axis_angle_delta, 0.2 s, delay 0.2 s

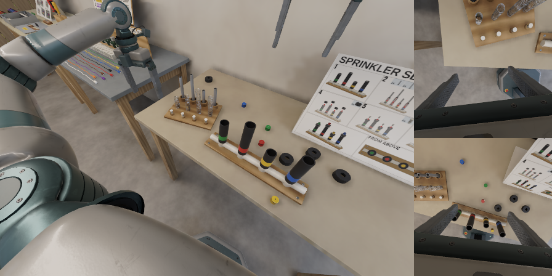R 688 34 396, 0 0 -100, 0 -100 0, 128. L 497 529 197, -2 -9 -100, 4 -100 9, 128. Base. Camera 123 40 570, 56 30 -77, 48 -88 0

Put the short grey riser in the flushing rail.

right position: 0.0 0.0 0.0; rotation: 0.51 -0.84 0.19 0.1
left position: 1.4 -0.8 1.5; rotation: 0.89 -0.10 -0.44 3.7
base: 0.0 0.0 0.0
